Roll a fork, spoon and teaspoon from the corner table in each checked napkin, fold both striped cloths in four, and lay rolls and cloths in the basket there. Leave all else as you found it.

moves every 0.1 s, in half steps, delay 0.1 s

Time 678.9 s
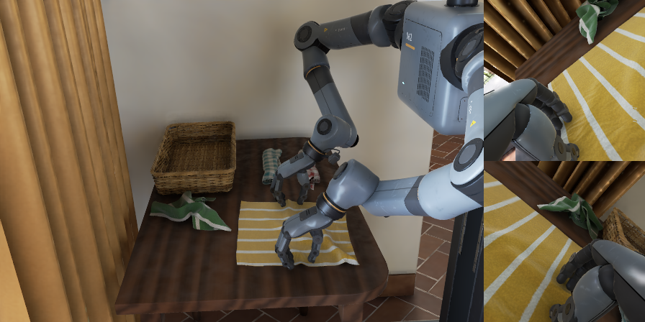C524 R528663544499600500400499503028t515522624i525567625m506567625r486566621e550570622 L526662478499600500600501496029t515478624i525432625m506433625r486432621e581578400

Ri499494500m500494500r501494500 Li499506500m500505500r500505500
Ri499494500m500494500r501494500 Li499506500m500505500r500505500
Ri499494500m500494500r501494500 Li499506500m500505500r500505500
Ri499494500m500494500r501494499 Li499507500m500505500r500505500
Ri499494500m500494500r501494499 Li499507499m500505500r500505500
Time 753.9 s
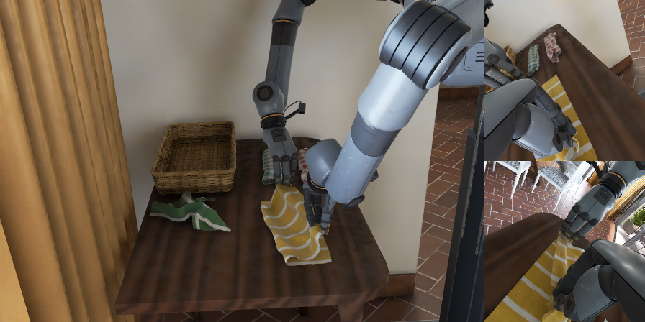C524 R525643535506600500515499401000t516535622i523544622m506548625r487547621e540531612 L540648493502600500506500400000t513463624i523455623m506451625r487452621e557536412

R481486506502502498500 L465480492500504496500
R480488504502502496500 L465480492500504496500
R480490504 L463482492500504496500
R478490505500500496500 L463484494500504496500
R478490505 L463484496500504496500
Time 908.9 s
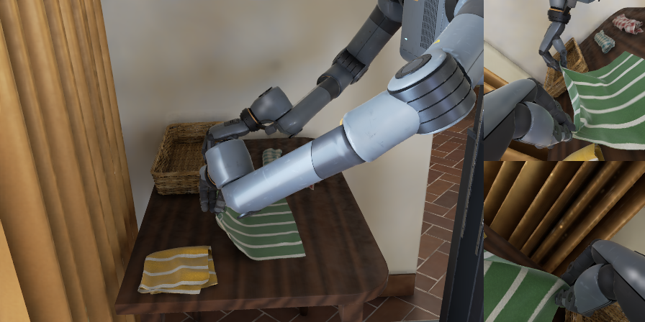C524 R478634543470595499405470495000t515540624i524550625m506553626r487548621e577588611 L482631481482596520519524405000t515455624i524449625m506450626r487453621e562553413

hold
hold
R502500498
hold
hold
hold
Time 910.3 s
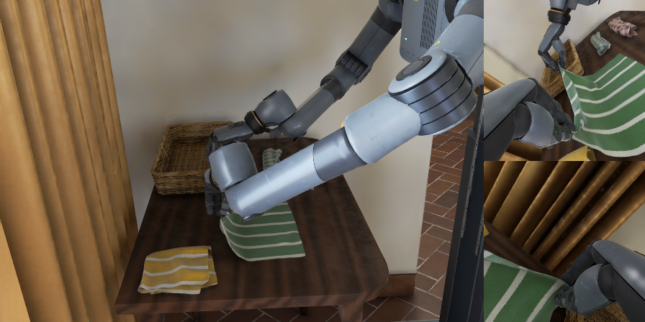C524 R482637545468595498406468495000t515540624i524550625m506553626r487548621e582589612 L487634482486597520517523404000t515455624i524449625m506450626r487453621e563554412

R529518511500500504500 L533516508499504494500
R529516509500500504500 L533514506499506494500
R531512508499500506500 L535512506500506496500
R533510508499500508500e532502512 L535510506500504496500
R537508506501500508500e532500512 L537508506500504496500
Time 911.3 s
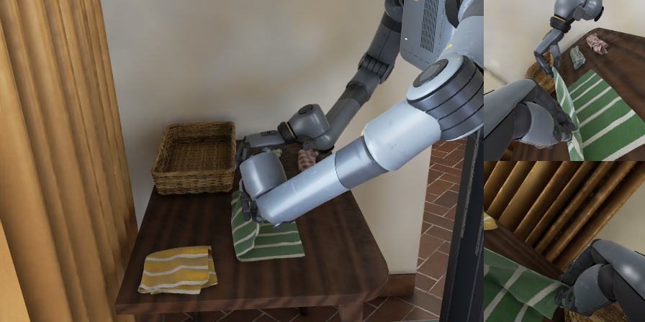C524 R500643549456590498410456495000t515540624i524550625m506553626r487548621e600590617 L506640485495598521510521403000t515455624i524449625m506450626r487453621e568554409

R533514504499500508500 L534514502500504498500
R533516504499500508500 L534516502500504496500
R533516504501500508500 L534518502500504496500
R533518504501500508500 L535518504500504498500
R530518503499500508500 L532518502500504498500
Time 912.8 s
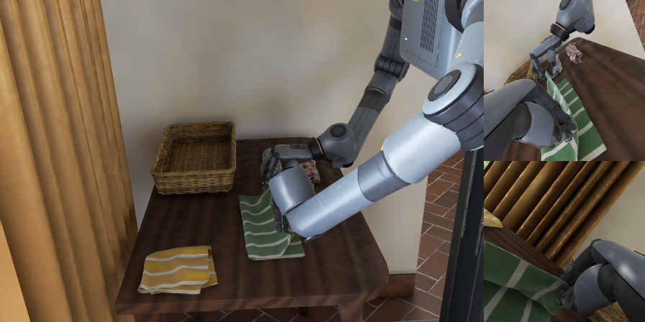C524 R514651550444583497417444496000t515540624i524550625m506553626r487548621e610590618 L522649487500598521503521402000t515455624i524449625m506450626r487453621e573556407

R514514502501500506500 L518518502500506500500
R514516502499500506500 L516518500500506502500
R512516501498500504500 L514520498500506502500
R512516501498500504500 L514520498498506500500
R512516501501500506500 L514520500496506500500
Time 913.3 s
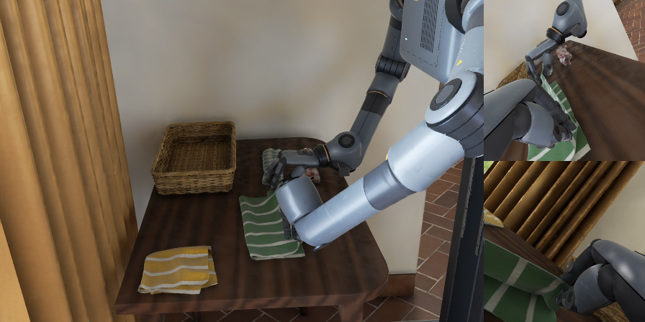C524 R518655551440580497420440496000t515540624i524550624m506553626r487548621e611590618 L527654487500598521497521402000t515455624i524449625m506450626r487453621e574559407

R510516501501500506500 L512520501496506500500
R508516501498500504500 L510522499496506500500
R508516501498500504500 L510522499496506502500
R506510501
L502504500500502500500
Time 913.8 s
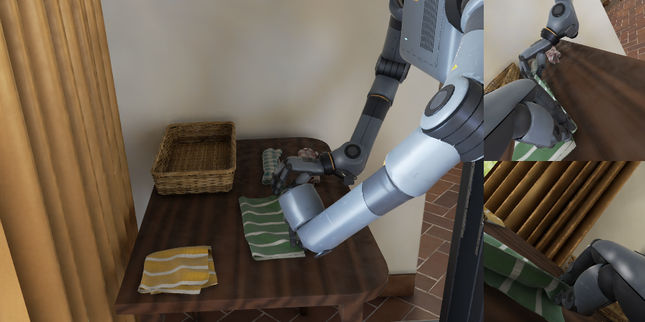C524 R520660551436577496423436496000t515540624i524549624m506553626r487547621e611591616 L530660487500598517492517402000t515455624i524449625m506450626r487453621e573562409

hold
hold
Ri498481491 Li498519491r500499500
Rt504521490i499490495m500493495r500506501 Lt505481491i499508497m500504496r499494501
Rt502501498i501507500m500507498r499513501 L500500498t503503498i501494499m500489500r499487501
Rt502486500i502517501m500513499r498520500 Lt503514500i502483499m500484499r498483501
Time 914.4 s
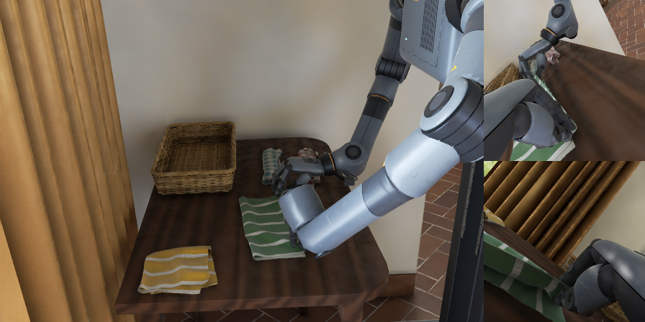C524 R520660551436577496423436496000t515540624i524550624m506553626r487551622e611591616 L530660487500598518491518402000t515455623i524448625m506448625r487449621e573562409

Rt502483500i502519500m500517500 Lt502521501i502482500m500486500r498483500
Rm500512500r499510499 Lt501521501i501485500m500488499r499490499
Rt500494500m500505500 Lt500511500i500495500m500494499
Ri500501500 Lt500503500m500498500
Li500501500r500499500
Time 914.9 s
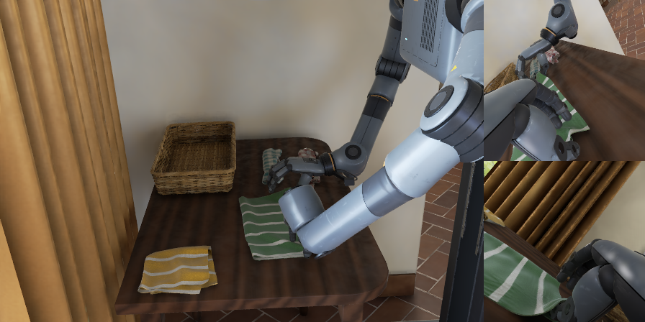C524 R520660551436577496423436496030t517523623i526570625m506570625r485570621e611591616 L530660486500598518491517402031t517477623i526429625m506430624r485431621e573562409

Li500501500
R500498500 L500500498
hold
R500498500 L502498496
R500496500
L500498498
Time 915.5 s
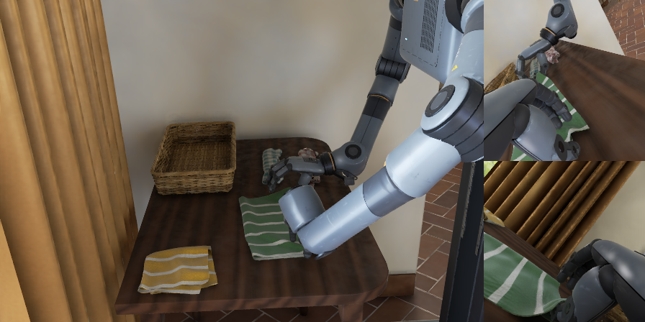C524 R520659551436577496423436496029t517524623i526569625m506570625r485570621e611591617 L530660486500598517491517402029t517476624i526430625m506430625r485430621e573562409

R504498500 L500498498
R510496499 L500498498
R520496500 L502498498
R528496499 L502498498
R530494499 L502494498
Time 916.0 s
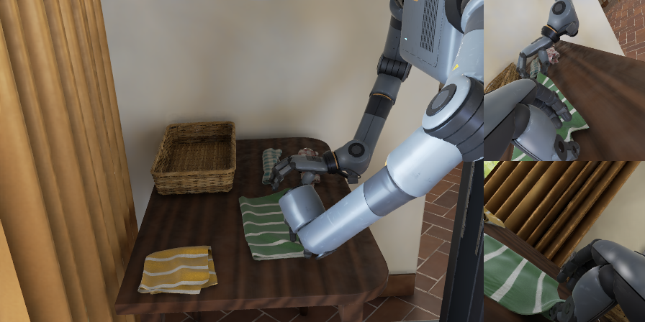C524 R523658551436577496423436496029t517524623i526569625m506570625r485570621e612590617 L530660485500598517491517402029t517476624i526430625m506430625r485430621e574561409

R529492503 L502490498
R529482507 L500486498
R525470511 L500482498
R522456518502498500500 L502478498
R517446524502496498500e511458543 L504476498
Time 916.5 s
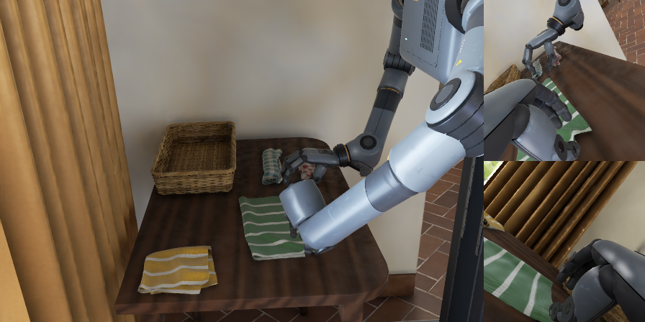C524 R531653553436577496423436496029t517524623i526569625m506570625r485570621e618587621 L530656484500598518491517402029t517476624i526430625m506430625r485430621e574559407

R511452523503488490500 L504474496
R502464520504480483500 L504474496
R498470516506476481500 L503474492500498500500
R498472514506476483500 L505474487498496498500
R496474515506476483500 L507472477498496498500
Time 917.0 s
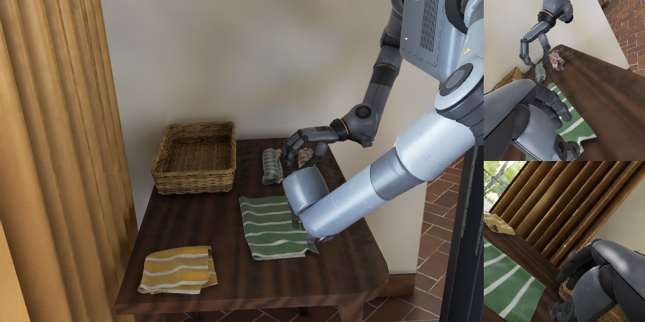C524 R533642558448585490418447481029t517524623i526569625m506570625r485570621e618573634 L531649483500599517492517402029t517476624i526430625m506430625r485430621e576554404

R494478515506476481500 L508470469498496500500
R489480513506476481500 L510468461498496500500
R485484512504476481500 L511466456498494498500
R481488510504476481500 L513464452498494498500
R479492508506478483500 L513466452498496498500
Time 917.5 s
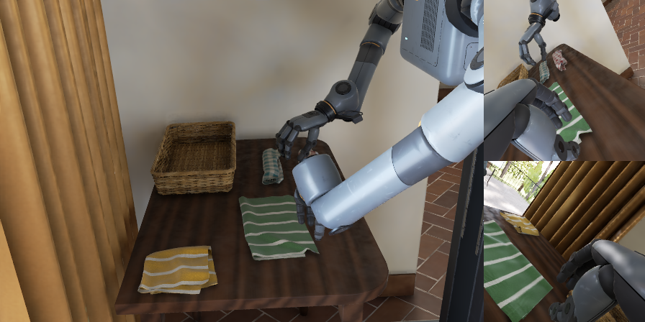C524 R530637562468593484417465457029t517524623i526569625m506570625r485570621e608556644 L534639471500599514498514401029t517476624i526430625m506430625r485430621e583542397

R486496504505486489500 L508480469
R494498501
L500500500
R500500502500500500500
hold
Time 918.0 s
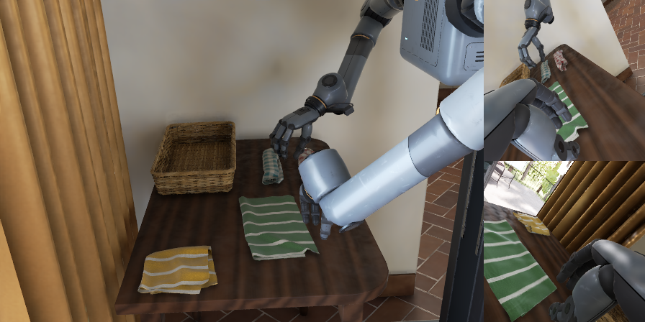C524 R529636562474595485418470451029t517524623i526569625m506570625r485570621e604553645 L535636467500599514498514401029t517476624i526430625m506431625r485430621e586539396

hold
R480488500502488498500t500497500i500503500m500503500r500503500 L494492521498498500500t500503500i500497500m500497500r500497500
R462476500503476494500t500493500i501507500m500507500r499507500 L491484541t500507500i501493500m500493500r499493500
R453472497505470491500 L490482550496498498500m500493500
R453472493505470493500 L490480552496498498500
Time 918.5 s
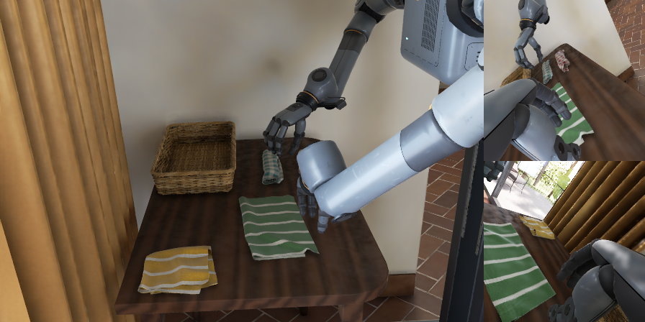C524 R524633562479596483424473441038t517519623i526574625m506574625r485575621e599550646 L534634473500599513499513401038t517480624i526426625m506426625r485425621e584539397

R456472489503472494500 L488480550496496500500
R460472483503472492500i500501500 L492480549496496500500
R461474478505470493500 L492482549496498500500
R463476476505470493500 L489482548496498500500
R465476472505470493500 L490482550496498498500
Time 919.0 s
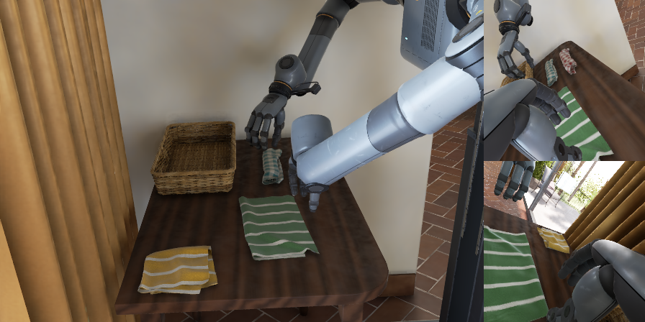C524 R513626558490598483442480421044t517517623i526577625m506577625r485577621e579538643 L531629487500600509502509400043t517483624i526423625m506423625r485423621e575538400

R468478467505470493500 L490480550496498498500e456488523
R476480465505472493500 L489480548496496500500e457484525
R482480462505472493500 L490480550e457482527
R483482458508472497500 L490482550498498500500e457482529
R484484451508470501500 L489482548496496500500e458486533
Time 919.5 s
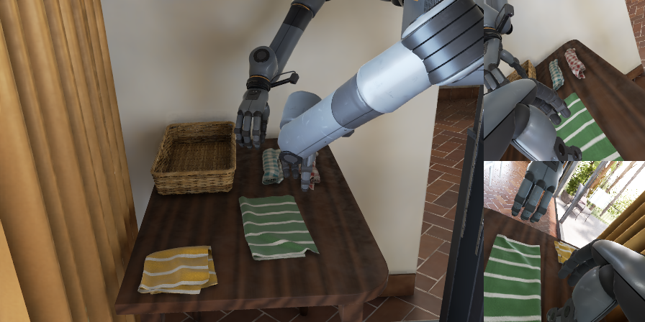C524 R506621549500599487466488407044t517517623i526577625m506577625r485577621e561530635 L528623501500600506504506400043t517483624i526423625m506423625r485423621e564534406

R483484444508472501500 L489480548496496500500
R483486438508472501500e446496448 L490480550496498500500
R482488432508470503500e445500442 L490482550496498500500
R481488426508470503500e446498432 L490482550496498500500
R481488420508472503500e447496424 L490480550496498500500
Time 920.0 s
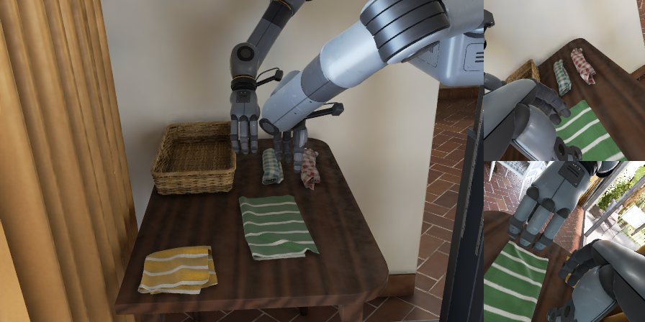C524 R501618532501600495493495400044t517517623i526577625m506577625r485577621e547528621 L526619514500600502507502400043t517483624i526423625m506423625r485423621e552529416

R481490424508474503500e455502425 L491482543496496500500
R488494451506484501500 L495488527
hold
hold
L502498502
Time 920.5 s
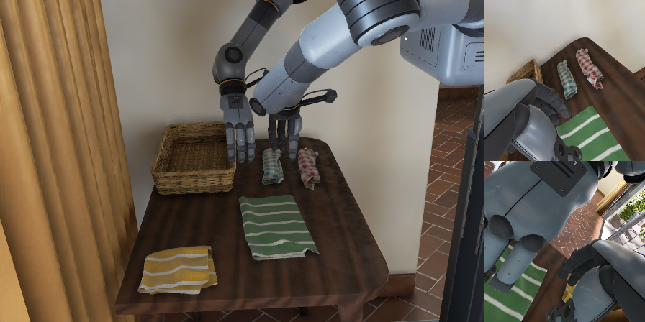C524 R498616519501600501509501400044t517517623i526577625m506577625r485577621e537527606 L524616522500600500509500400043t517483624i526423625m506423625r485423621e545525425

hold
hold
R500502498 L500504500
R500512500e500512500 L500512500e500514500
R500524500e500526500 L500524500e500526500
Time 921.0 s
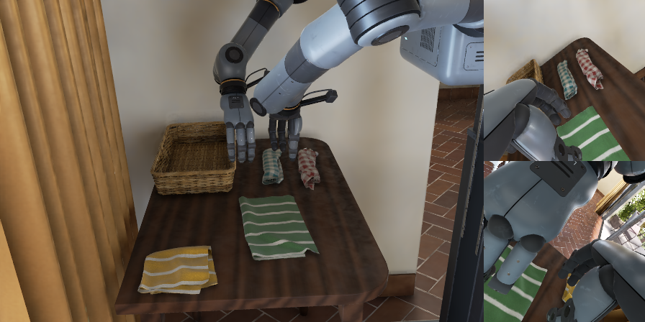C524 R498617520500600500508500400044t517517623i526577625m506577625r485577621e537529606 L524617522500600500509500400043t517483624i526423625m506423625r485423621e545526425

R500536500e500534500 L500536500e500534500
R500548500e500542498 L500548500e500542500
R500548500e500546500 L500548500e500546500
R500544500e500544502 L500544500e500544500
R500542500e500544502 L500542500e500544500
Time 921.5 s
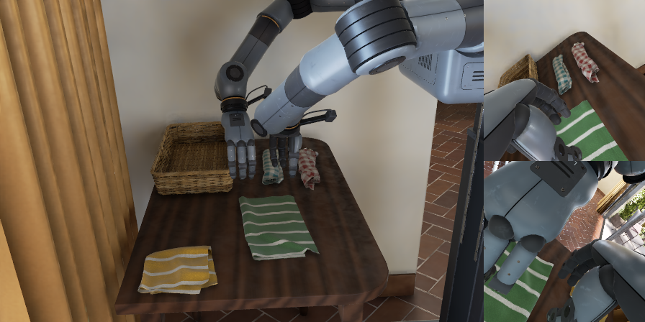C524 R498629520501600500508500400044t517517623i526577625m506577625r485577621e537540606 L524629522500600500509500400043t517483624i526423625m506423625r485423621e545537425

R502544500e500546500 L502546500e500546500
R500536500e500538500 L500538500e500538500
R500532500e500532500 L500532500e500532500
R500532500e500532500 L500532500e500532500
R502534502e500532500 L502532500e502532500
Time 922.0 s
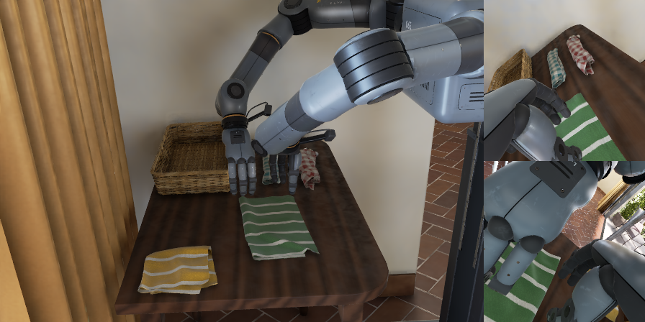C524 R498639519501600500508500400044t517517623i526577625m506577625r485577621e537549606 L524638522500600500509500400043t517483624i526423625m506423625r485423621e545546425

R500534502e500534502 L502532500e500534500
R500538500e500540502 L500538500e500540500
R500542498e500544500 L500544500e500544500
R500542500e500542500 L500542500e500542500
R500534500e500536502 L500534500e502538498
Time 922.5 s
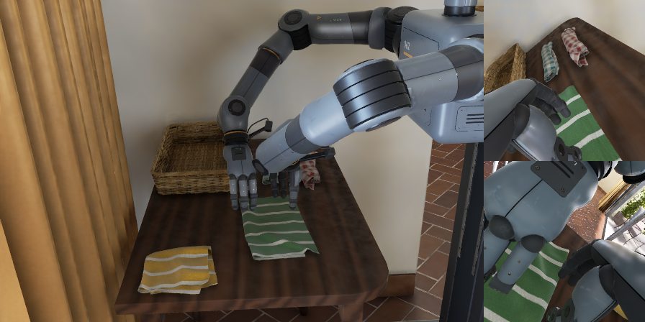C524 R498650520501600500508500400044t517517623i526577625m506577625r485577621e537559606 L524649522500600500509500400043t517483624i526423625m506423625r485423621e545557425

R500520500e500526502 L500520500e502526498
R500508500 L500508500
hold
hold
hold
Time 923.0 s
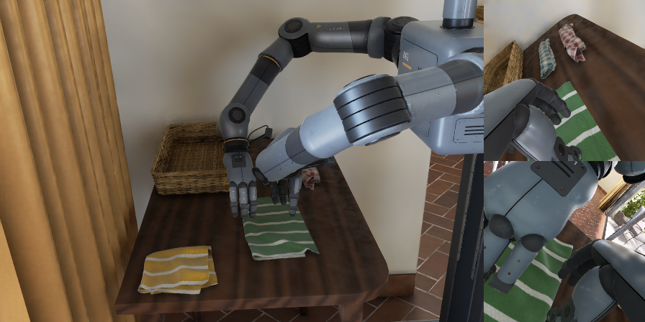C524 R498653520500600500508500400044t517517623i526577625m506577625r485577621e537565606 L524653522500600500509500400043t517483624i526423625m506423625r485423621e545562425

hold
R506514501500498500500 L500514504
R512526503 L501526508
R510530503498498502500 L501530510500502500500
R506526501498498502500 L501528506
R504522500500498500500 L500524504
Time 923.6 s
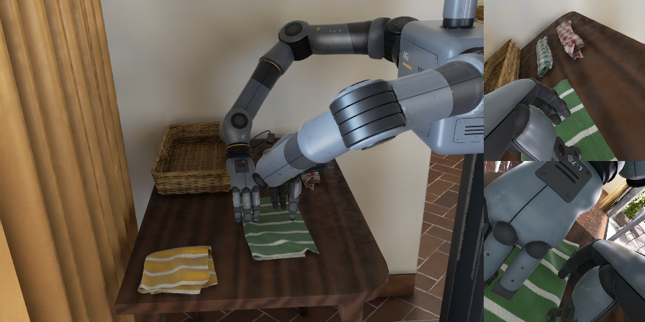C524 R500658520500600500510500400044t517517623i526577625m506577625r485577621e537568607 L524657523500600500508500400043t517483624i526423625m506423625r485423621e544565427

R502520500 L500518500
R500518500 L502518500
R500516500 L502518500
R500514500 L500514500
R500514500 L500516498
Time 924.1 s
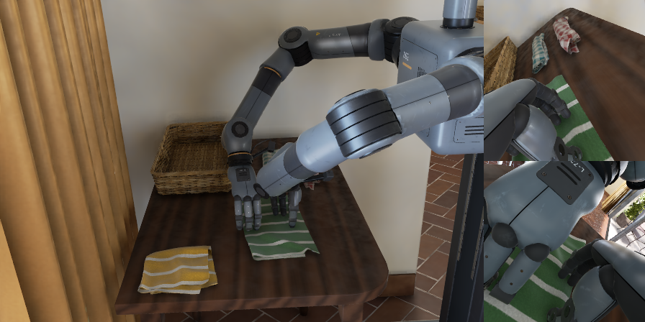C524 R500663520500600500511500401044t517517623i526577625m506577625r485577621e537571606 L524662524500600501508501400042t517483624i526424624m506424624r485423621e544569428

hold
Rm500501500 L500516496i500498501m500498501
Li500497501
Rt500501500m500502500 Lm500497501
Li500496501
L500514496
Rt500502501 L500512498i500496501m500496501
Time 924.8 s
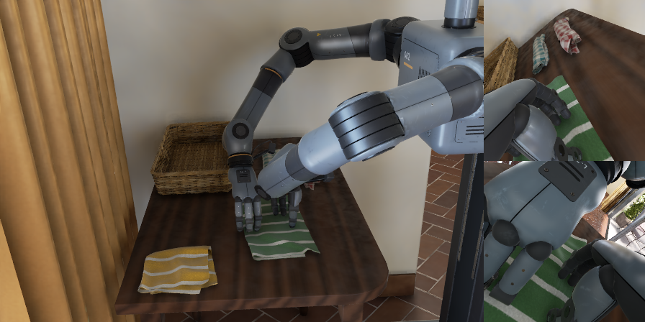C524 R500664520500600500511500401044t517516623i526576624m506577624r485577621e537572605 L524662524500600501508501400042t517484624i526425624m506424624r485423621e544570427

L500512498i500496501
Ri500501501m500502501 Li500495501
Rm500501501 Lm500497501
L500512498
Rt500505499i500497500m500498500r500497500 Lt500497500i500501500m500501501r500503500
Rt500507499i499494500m500495500r500495500 Lt500495500i500505500m500505500r500505500
Ri499493500m500495500 Lt500495500i499505500m500505500
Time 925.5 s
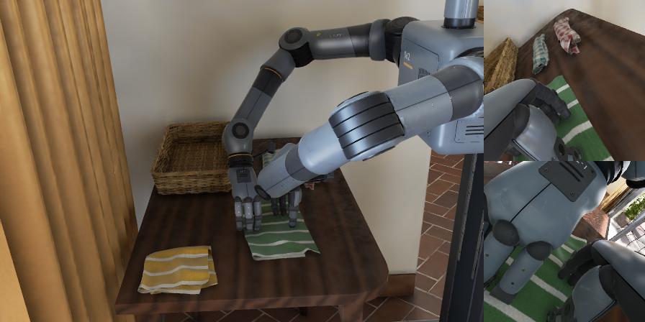C524 R500663520500600500511500401042t517518624i526575625m506576625r485575621e537572605 L524662524500600501508501400041t517482624i526425625m506424625r485425621e544569427

Rt500505500i499493500m500495500r500495500 Lt500495500i500505500m500505500r500505500
Rt500504500i499493499m500495500r500495500 Lt500496500i499506500m500505500r500505500
Rt500504500i499492499m500495500r500495500 Lt500496500m500505500r500505500
Rt500505500m500495500r500495500 Lt500496500i499506500m500505500r500505500
Ri500495500m500495500r500495500 Lt500495500i499506500m500505500r500505500
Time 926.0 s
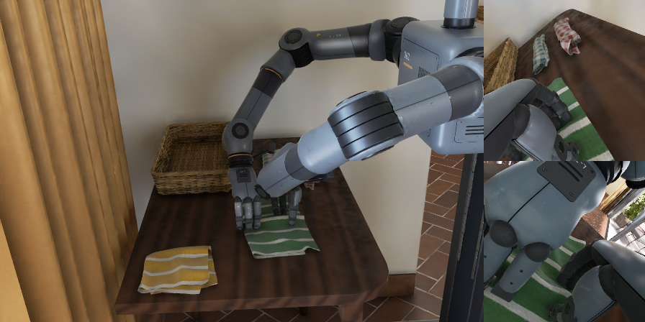C524 R500664520500600500510500401029t517523624i525567625m506569625r486568621e537572605 L524662525500600501508501400030t517477624i526430625m506431625r486432621e544569428

Rt500505500i500495500m500495500r500495500 Lt500495500i499506500m500505500r500505500
Rt500506500i500495500m500495500r500495500 Lt500495500i499507500m500505500r500505500
Rt500506500i500495500m500495500r500495500 Lt500495500i500501500m500505500r500505500
Rt500507500i499495500m500495500r500495500 Lt500495500m500505500r500505500
Rt501508500i499494500m500495500r500495500 Lt500495500m500505500r500505500
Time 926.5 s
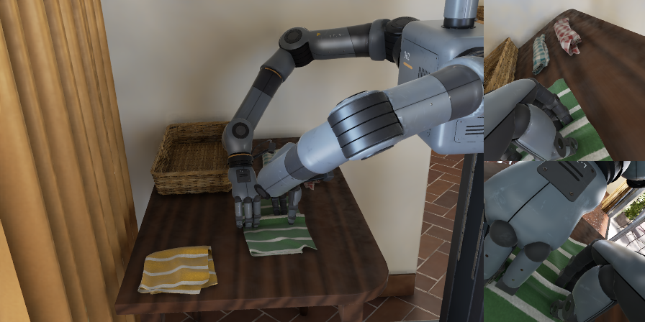C524 R500663520500600500510500401017t516527624i525560625m506561625r486560621e537572605 L524662525500600501508501400016t516470624i525436625m506438625r486440621e544569428

Rt501503499i499494500m500495500r500495500 Lt501494500i500499500m500506500r500505500
Ri499493499m500494500r500495500 Lt501494500m500506500r500505500
Ri500497499m500494500r500495500 Lt501493499m500501499r500505500
R498512504m500494500r500495500 Lt501491497i500504499m500503498r500501500
Ri500497499r500495500 Lt502479492i499511497m500507497
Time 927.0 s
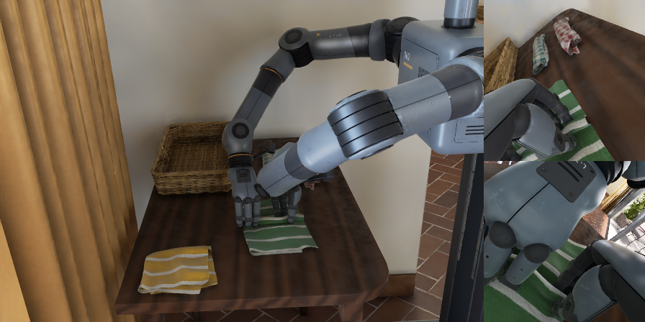C524 R500663519500600500511500401010t516527624i524555625m506552625r487552621e537572605 L524662524500600501508501400011t516466625i525436625m506441625r487447622e544569428

Rt501515497i499490497m500497498 Lt504470487i499517495m500511496
Rt503527492i499484494m500494496 Lt505469486i499516494m500512496
Rt504535486i498479490m500491494 Lm500512495
Ri498479491
Rt505528488
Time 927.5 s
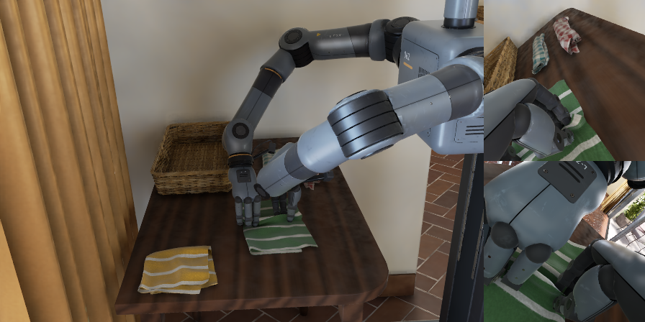C524 R500664520500600500511500401000t515535622i524551625m506551624r487548621e537572605 L524662524500600501508501400000t516458622i525441624m506442625r487445622e543569428

Ri498481492m500490495
Ri498481491m500489495 L502512496
Rt505529487i498481491
R496510504
Rm500489495
hold
Rt505530487
Ri498481491 L501512494
hold
Rm500488495 L502512496
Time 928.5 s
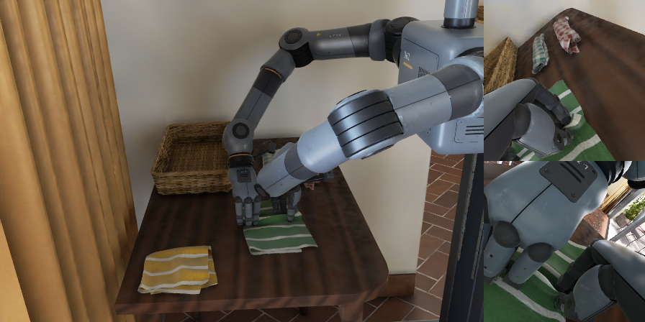C524 R500664520500600500511500401000t515535623i524550625m506551625r487548621e537572605 L524662524499600501508501400000t516458622i525441624m506442625r487445622e544569428

hold
R497510506 L502510496
R497508506t505531487i498480491
Rm500489494 L502508496
R496506504m500488494 L502506496
R496504504t505532486 L502504496
R496502504
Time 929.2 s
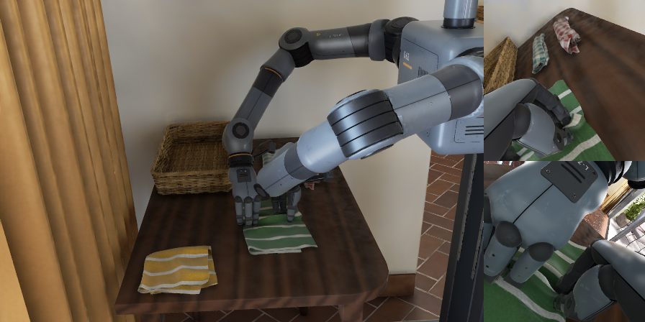C524 R500663520500600500511500401000t515534623i524549624m506550625r487548621e537572606 L524662524500600501508501400000t516458622i525441624m506442625r487445622e544569428

R496500502 L502502498
hold
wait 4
R498492502500500502500 L502492500500500502500i499514494
R498482504 L502484500
R498478502500502504500 L502480500498500502500
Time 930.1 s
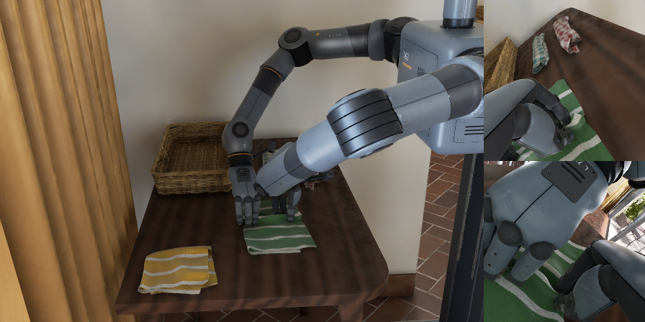C524 R500663520500600500511500401000t515534623i524549624m506550626r487548621e537571606 L524661524499600500508500400000t516458622i525441624m506441625r487445622e544568427

R498476502 L502480500498500502500
R496476502 L502478502500500502500
R498478502498500502500 L502480500500500502500
R496478502498500504500 L500480500500500504500
R498476502500502504500 L502480500
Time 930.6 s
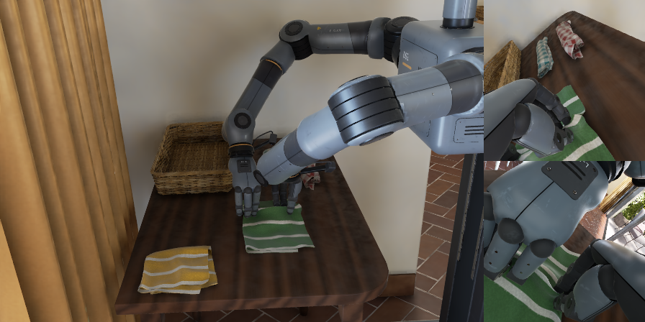C524 R500657521497600500510500400000t515534623i524549624m506550626r487548621e538567608 L524656524497600500508500400000t516458622i525441624m506441625r487445622e544562427

R498476502500502504500 L502480500500500502500
R498478502 L502482500
R498486502 L502490500498500502500
hold
L502500502500500500500
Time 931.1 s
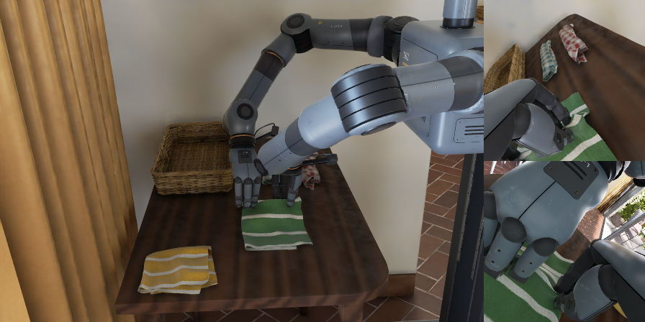C524 R500651521495600500509500400000t515534623i524549624m506550626r487548621e539562610 L524651524494600500508500400000t516458622i525441624m506441625r487445622e544558427

hold
hold
R500482504500500502500 L504484504
R501466510 L507468507500500502500
R502460514500502504500 L507462509
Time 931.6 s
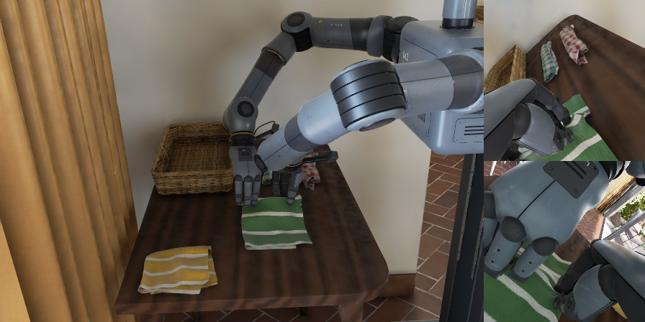C524 R500648522494600500509500400000t515534623i524549624m506550626r487548621e540560611 L525647524494600500508501400000t516458622i525441624m506441625r487445622e544555427

R504462516 L509462511500500502500
R504462516 L510462513500502502500
R504464516500500502500 L508464513498502502500
R502464516498500504500 L506466513
R502464518 L508466515500500502500
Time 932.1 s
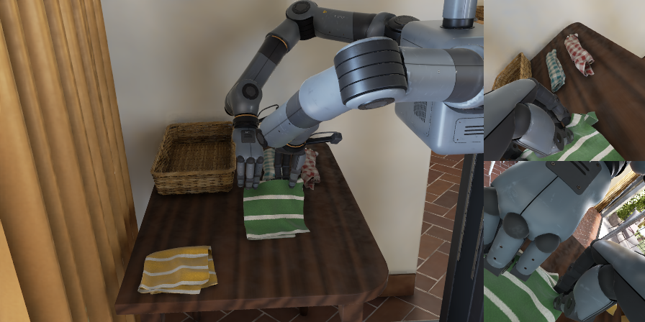C524 R502639526492600500508500400000t515534623i524549624m506550626r487548621e543554615 L526638527492600500507500400000t516458622i525441624m506441625r487444622e545549428

R502464520 L508464517
R502462520 L506464517
R503462522 L506464521
R503462522 L507464523
R503466524 L509466525
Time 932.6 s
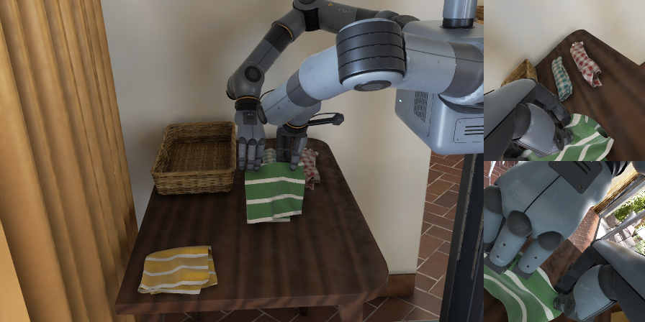C524 R503628532491600499508500400000t515534623i524549624m506550626r487548621e549548621 L528628533491600500507501400000t516458622i525441624m506441625r487444622e545542431

R503468526 L509468525
R503474526502500500500 L507474527502500500500
R501478528506502501500 L505480530504500500500
R500484534512502501500 L504486532510500501500
R498488534514500500500 L502490532516500500500
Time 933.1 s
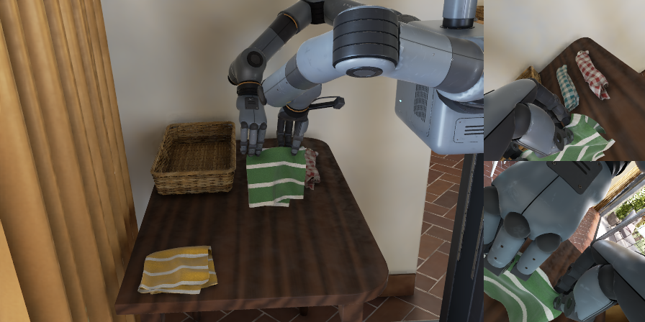C524 R504623538491600502507503400000t515534623i524549624m506550626r487548621e554545625 L529622540491600502507503400000t516458622i525441624m506441625r487444622e544539435

R498494520510500501500 L502494520
R497498506 L501498508504500500500
L502500502
hold
hold
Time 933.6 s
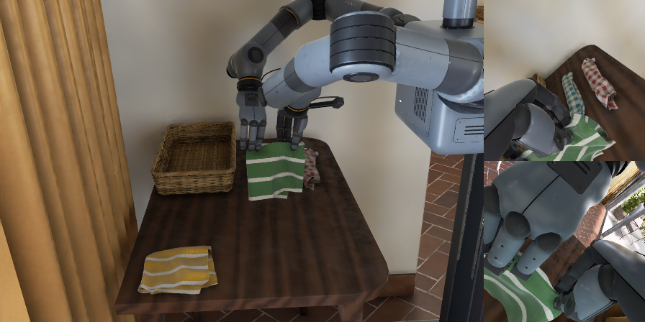C524 R504622542491599508507509401000t515534623i524549624m506550626r487548621e555542625 L529621543491599508507509401000t516458622i525441624m506441625r487444622e543541436

hold
hold
hold
hold
hold
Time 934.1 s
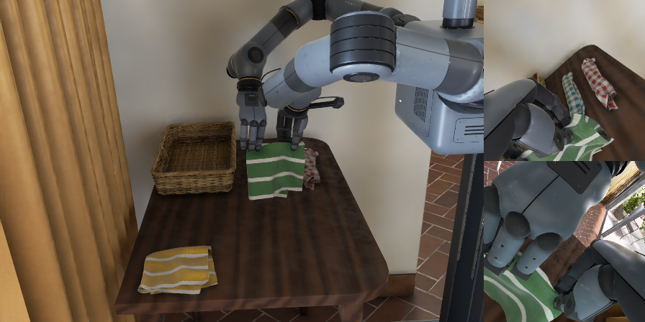C524 R504622542491599508507509401000t515534623i524549624m506550626r487548621e555542625 L529621543491599508507509401000t516458622i525441624m506441625r487444622e543541435

hold
hold
hold
hold
hold
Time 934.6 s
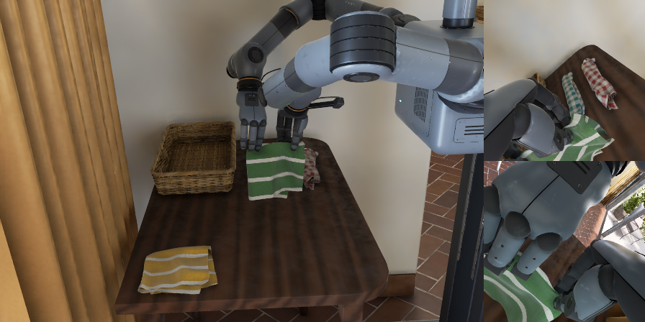C524 R504622542491599508507509401000t515534623i524549624m506550626r487548621e555542625 L529621543491599508507509401000t516458622i525441624m506441625r487444622e543541435

hold
hold
hold
hold
hold
